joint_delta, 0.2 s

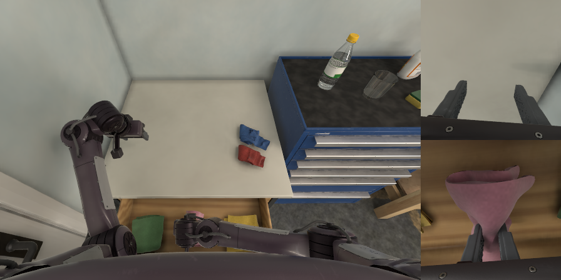R joints 20 11 -86 80 -8 -69 95, 303 67 705, 31 0 -95, 1 100 0, 18. L joints 16 -3 22 97 -68 -91 46, 551 272 941, 37 0 -93, 0 100 0, 66. Torso joints 818. Base. Head 0 54. Camera 128 1 1519, 58 0 -81, 0 -100 0

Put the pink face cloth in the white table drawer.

R500495496484505511499491 B500500500
